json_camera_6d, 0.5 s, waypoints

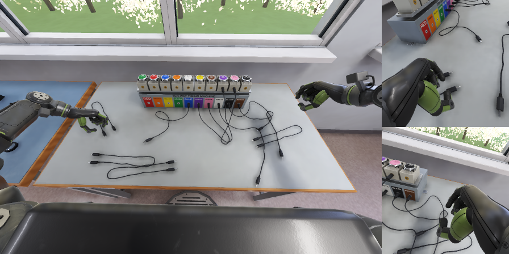R 422 -98 509, -40 38 83, 19 -85 48, 13, tips 17 27 106, 17 67 108, 6 43 74, -10 40 66, -21 39 60. L -442 12 623, 25 79 56, -77 51 -38, 12, tips 17 -27 107, 18 -66 107, 6 -43 74, -10 -39 65, -21 -39 59. Base. Head 1 56. Camera 556, 0 -56 -83
{"right": {"position": [0.422, -0.098, 0.509], "rotation": [-0.897, -0.349, -0.272, 0.186, -0.855, 0.485], "gripper": 0.013, "thumb": [0.017, 0.027, 0.106], "index": [0.017, 0.067, 0.108], "middle": [0.006, 0.043, 0.074], "ring": [-0.010, 0.040, 0.066], "little": [-0.021, 0.039, 0.060]}, "left": {"position": [-0.442, 0.012, 0.623], "rotation": [0.582, 0.334, -0.741, -0.773, 0.511, -0.377], "gripper": 0.012, "thumb": [0.017, -0.027, 0.107], "index": [0.018, -0.066, 0.107], "middle": [0.006, -0.043, 0.074], "ring": [-0.010, -0.039, 0.065], "little": [-0.021, -0.039, 0.059]}, "base": [0.000, 0.000, 0.000], "head": [0.021, 0.970]}

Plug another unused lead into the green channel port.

{"right": {"position": [0.422, -0.098, 0.509], "rotation": [-0.896, -0.350, -0.273, 0.186, -0.855, 0.484], "gripper": 0.013, "thumb": [0.017, 0.027, 0.106], "index": [0.017, 0.067, 0.108], "middle": [0.007, 0.044, 0.074], "ring": [-0.010, 0.040, 0.066], "little": [-0.021, 0.039, 0.059]}, "left": {"position": [-0.442, 0.007, 0.616], "rotation": [0.582, 0.332, -0.743, -0.773, 0.511, -0.377], "gripper": 0.039, "thumb": [0.014, -0.009, 0.115], "index": [0.015, -0.084, 0.117], "middle": [0.006, -0.043, 0.074], "ring": [-0.010, -0.040, 0.066], "little": [-0.021, -0.040, 0.059]}, "base": [0.000, 0.000, 0.000], "head": [0.021, 0.969]}
